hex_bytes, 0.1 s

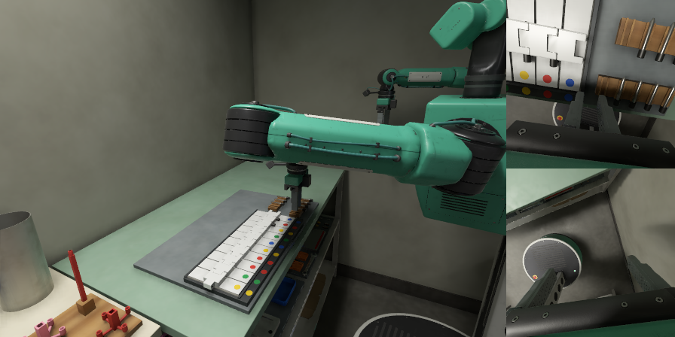R 591 199 1213, 0 100 0, 61 0 79, 110. L 133 399 817, 0 100 0, 47 0 88, 21. Base. Camera 465, -1 30 95, 100 4 0

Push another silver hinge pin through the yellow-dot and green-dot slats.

8008008008008008000007C88A1830800800800CE0800800800
